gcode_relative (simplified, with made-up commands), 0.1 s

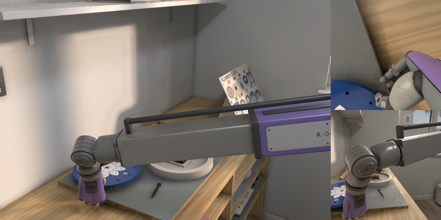R 806 228 45, 51 -70 -50, -30 40 -86, 20, tips 15 30 122, 21 65 123, 4 66 123, -12 66 120, -27 68 108. Base. Camera 139 887 650, 51 -79 -34, -84 -55 1

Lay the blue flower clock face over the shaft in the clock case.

G91 G1 X1.7 Y-2.9 Z-0.3 A0.0 B0.0 C0.0 S20.5
